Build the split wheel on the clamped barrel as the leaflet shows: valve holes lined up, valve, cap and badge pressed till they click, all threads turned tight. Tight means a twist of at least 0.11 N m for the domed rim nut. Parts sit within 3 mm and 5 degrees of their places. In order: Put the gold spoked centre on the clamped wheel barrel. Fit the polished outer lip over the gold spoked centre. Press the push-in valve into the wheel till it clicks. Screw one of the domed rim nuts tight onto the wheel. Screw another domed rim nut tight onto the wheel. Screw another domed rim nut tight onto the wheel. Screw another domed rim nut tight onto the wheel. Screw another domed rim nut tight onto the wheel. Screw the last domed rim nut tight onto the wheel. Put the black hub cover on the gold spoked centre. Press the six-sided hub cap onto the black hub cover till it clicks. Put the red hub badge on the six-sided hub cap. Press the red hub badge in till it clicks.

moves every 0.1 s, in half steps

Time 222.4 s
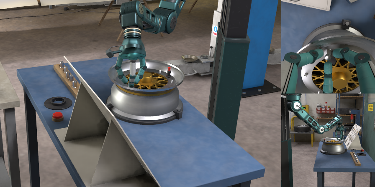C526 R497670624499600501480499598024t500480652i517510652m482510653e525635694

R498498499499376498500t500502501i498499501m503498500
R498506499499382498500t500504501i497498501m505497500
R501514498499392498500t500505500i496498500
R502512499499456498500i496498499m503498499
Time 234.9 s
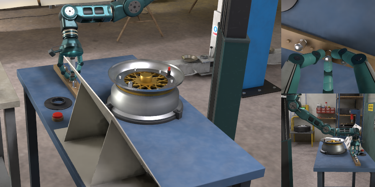C526 R437693682500600500474500597015t500484653i514508653m487508653e494628724

Rt500513493i486492491m516491490
Rt500523488i475486482m527484480
Rm526485481
Rt500523487i474485481m527484480
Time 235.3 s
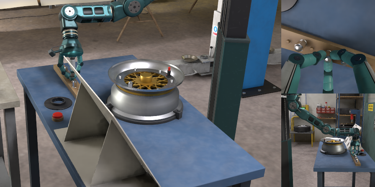C526 R437693682500600500474500597009t500487651i511507651m490506651e494628723

hold
hold
R500494500
R500482500e500484500
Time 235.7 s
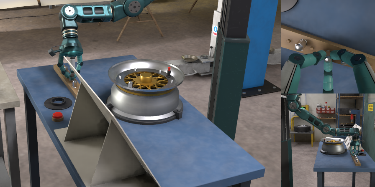C526 R437692682500600500474500597009t500487651i511507651m490506652e494629724

R500466500e500466500
R500452500e500456500
R502448499e501458502
R502450501e501458502
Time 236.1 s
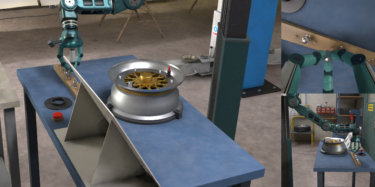C526 R437682682500600500474500597009t500487651i511507651m490506652e494621724

R500454500e500456500
R500458500e500456500
R500462500e500456500
R500472500e498456501
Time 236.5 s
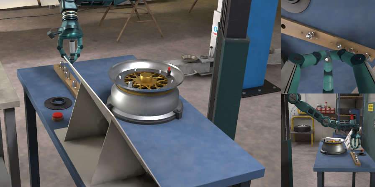C526 R437674682500600500474500597009t500487651i511507651m490506652e494612724

hold
hold
hold
hold
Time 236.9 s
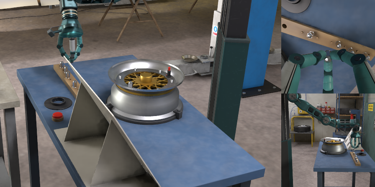C526 R437673682500600500474500597009t500487651i511507651m490506652e494609723

R500498500
R502492499
R512472497499498502500
R525454493496496507500
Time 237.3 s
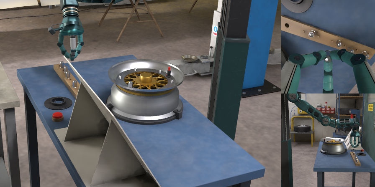C526 R439670681499600499473500596009t500487651i511507651m490506652e495610724

R543458489490494515500
R557470487486492523500t500525485i472482477m529482476
R566478485483490528500t500529481i467480471m534479469
R582480480479488533500t500530479i466479468m535478466
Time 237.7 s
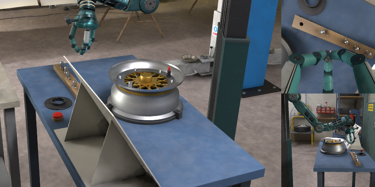C526 R450663678482598488467505594008t500487651i511506651m490506651e509625727

R598482478473484537500i466479469m535479467
R609484474477480528500i466479469m535479467
R609486474487480514500
R609492472495478506500
